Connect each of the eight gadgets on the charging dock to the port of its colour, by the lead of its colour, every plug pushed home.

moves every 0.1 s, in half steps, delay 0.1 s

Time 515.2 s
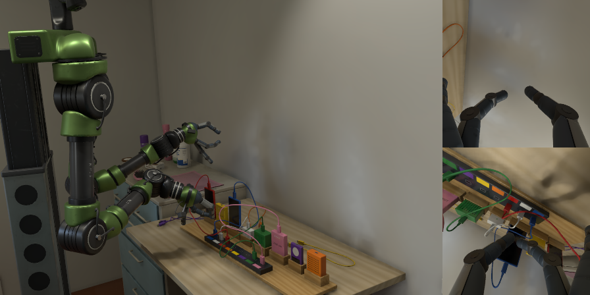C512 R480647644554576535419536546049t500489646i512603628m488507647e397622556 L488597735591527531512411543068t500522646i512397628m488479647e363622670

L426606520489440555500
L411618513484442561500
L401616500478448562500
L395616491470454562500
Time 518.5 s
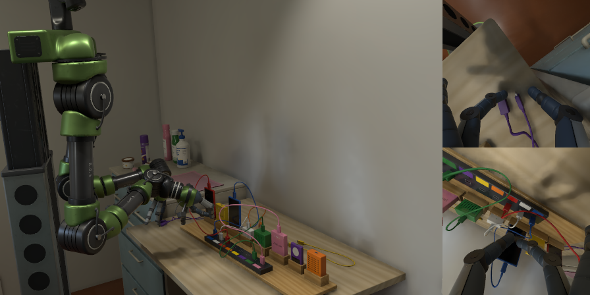C512 R480647644554576535419536546049t500489646i512603628m488507647e397622556 L425676719478597494522511597073t500528646i512397628m488479647e356620668

L506504499t500487500
Lt500486499
Lt500490498
Lt500498498
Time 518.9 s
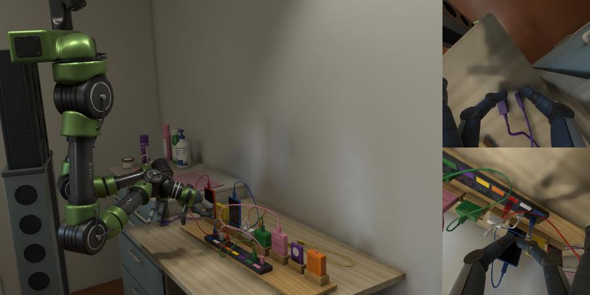C512 R480647644554576535419536546049t500489646i512603628m488507647e397622556 L426677719478597494522511597059t500514645i512397628m488479647e357620668

Lt500509499m500499500
Lt500512500
Lt500510501
Lt500511502
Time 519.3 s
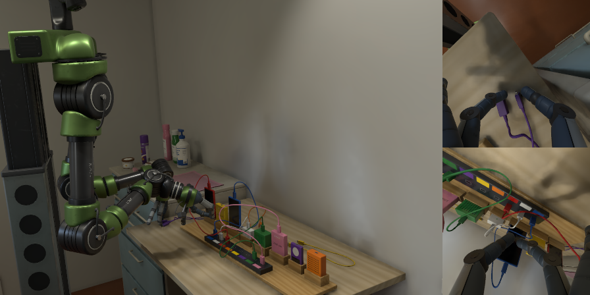C512 R480647644554576535419536546049t500489646i512603628m488507647e397622556 L426677719478597493522512597066t500520644i512397628m488478647e357620668

Lt500510503
Lt500510504
Lt500507504m500501500
Lt500504504
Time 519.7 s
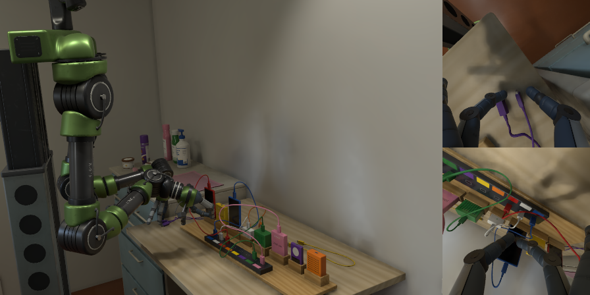C512 R480647644554576535419536547049t500489646i512603628m488507647e397622556 L426676719478597494522511597071t500525646i512397628m488478647e357620668

Lt500501502
Lt500499500
Lt500497498
Lt500496496
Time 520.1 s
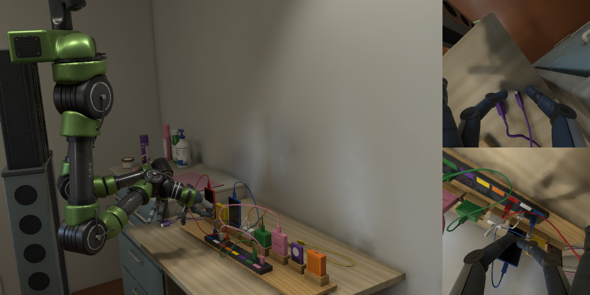C512 R480647644554576535419536546049t500489646i512603628m488507647e397622556 L426676719478597494522511597069t500524647i512397628m488479647e357620668

Lt500496495
Lt500497495
Lt500500498
Lt500502502
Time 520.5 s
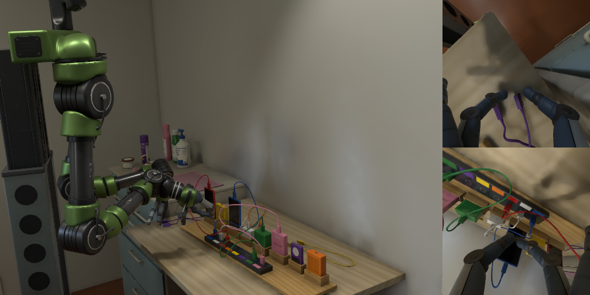C512 R480647644554576535419536546049t500489646i512603628m488507647e397622556 L426677719478597493522512597064t500519642i512397628m488479647e357620668

Lt500503504
hold
Lt500502502
Lt500503503
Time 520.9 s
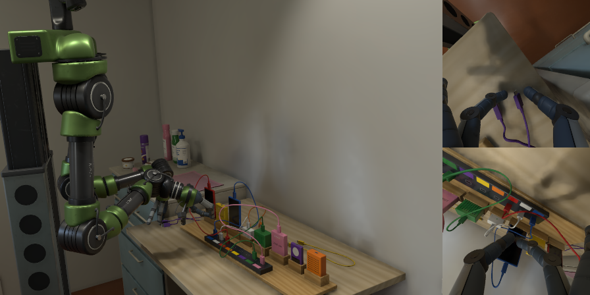C512 R480647644554576535419536546049t500489646i512603628m488507647e397622556 L426677719478597493522512597066t500521645i512397628m488479647e357620668

Lt500505503
Lt500506503
Lt500508502
Lt500509501
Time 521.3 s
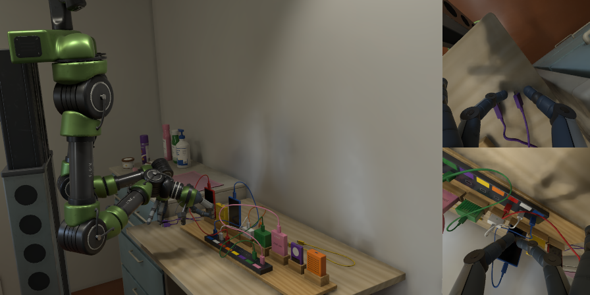C512 R480647644554576535419536547049t500489646i512603628m488507647e397622556 L426676719478597494522511597066t500521646i512397628m488479647e357620668

L499504506t500510500
L500504512t500510499
L504504513t500508498
L510504511t500503499
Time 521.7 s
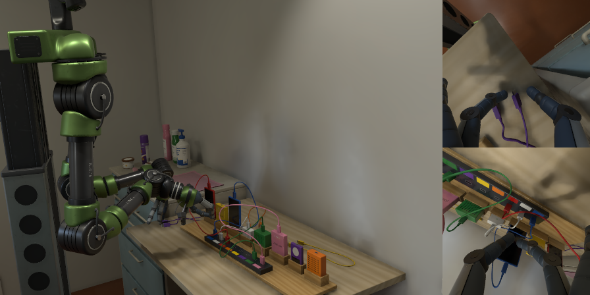C512 R480647644554576535419536546049t500489646i512603628m488507647e397622556 L426677720478597493522511597073t500527645i512397628m488479647e358620668

L511504504t500498500
L510504500t500494501
hold
Lt500497501
